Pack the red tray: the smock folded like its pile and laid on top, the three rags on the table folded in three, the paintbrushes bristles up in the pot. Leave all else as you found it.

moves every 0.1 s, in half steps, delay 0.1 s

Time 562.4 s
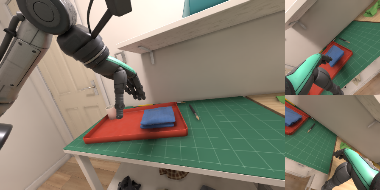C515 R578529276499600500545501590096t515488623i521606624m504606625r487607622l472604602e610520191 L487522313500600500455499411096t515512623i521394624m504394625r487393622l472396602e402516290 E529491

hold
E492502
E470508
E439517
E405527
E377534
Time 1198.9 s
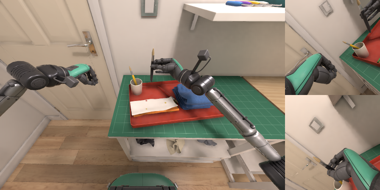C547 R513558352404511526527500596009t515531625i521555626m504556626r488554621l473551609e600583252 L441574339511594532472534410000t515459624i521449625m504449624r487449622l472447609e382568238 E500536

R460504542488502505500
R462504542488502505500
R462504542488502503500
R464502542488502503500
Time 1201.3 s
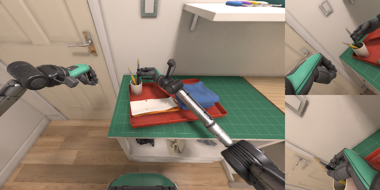C547 R495578367404510526527517595009t515531625i521555626m504556626r488554621l473551609e581589263 L441574339511594532472534410000t515459624i521449625m504449624r487449622l472447609e382568238 E500536

Rt500505499i500497499m500498499r500501500
Rt500499500i500499500m500499500r500499500
Ri500501500m500501500r500501500l500501500
Rt500499500i500502500m500502500r500502500l500502500
Rt500499500i500503500m500503500r500503500l500503500
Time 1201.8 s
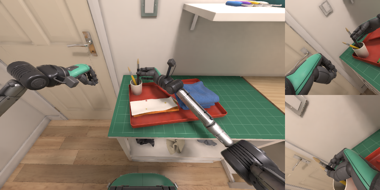C547 R495578367404510526527517595012t515529626i522556626m504557626r488554621l473551609e581589263 L441574339511594532472534410000t515459624i521449625m504449624r487449622l472447609e382568238 E500536

Rt500498500i500503500m500503500r500504500l500504500
Rt500494499i500509499m500508499r500508500l500510500
Rt500491499i500514500m500512500r500514500l500515500
Ri500513500m500512500r500511500l500517500
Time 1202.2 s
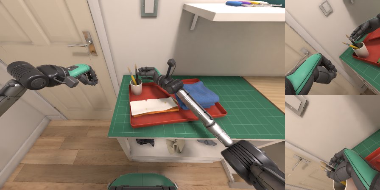C547 R495578367404510526527517595027t515524625i522565626m504566625r488564621l473562609e581589263 L441574339511594532472534410000t515459624i521449625m504449624r487449622l472447609e382568238 E500536

Rr500510500
Rt500499500l500508500
hold
Rl500502500
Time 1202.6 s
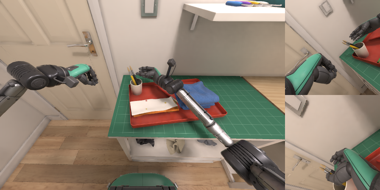C547 R495578367404510526527517595038t515520625i522573626m504573626r488573621l473575609e581589263 L441574339511594532472534410000t515459624i521449625m504449624r487449622l472447609e382568238 E500536

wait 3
R530494490
R559488481t500499500i499501500m500501500r500501500l500501500
R575480474i499502500m500502500r500502500l500502500
R573474474l500501500
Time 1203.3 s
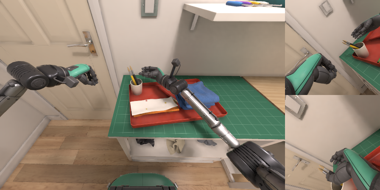C547 R501577365404510526527517595038t515520625i521573626m504573626r488574621l473576609e586588261 L441574339511594532472534410000t515459624i521449625m504449624r487449622l472447609e382568238 E500536

R569472474t500497500i500503500m500503500r500503500l500503500
R567470475t500499500i500501500m500501500r500501500l500501500
R567474473500500498500t500496500i500503500m500503500r500503500l500503500e564458467
R567476469502502498500t500499500i500501500m500501500r500501500l500501500e562454463
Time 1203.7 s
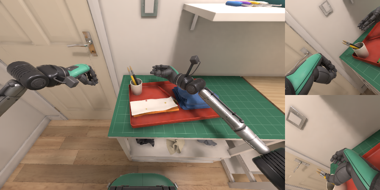C547 R518571360404510526528517595043t515518625i521576626m504576626r488576621l472579609e603580253 L441574339511594532472534410000t515459624i521449625m504449624r487449622l472447609e382568238 E500536

R566482465502502496500t500496500i500504500m500503500r500504500l500504500e560454455
R566486461502502494500t500499500i500501500m500501500r500501500l500501500
R566486459504504494500t500496500i500503500m500503500r500503500l500503500
R564486459504504494500t501499500m500501500r500501500l500501500
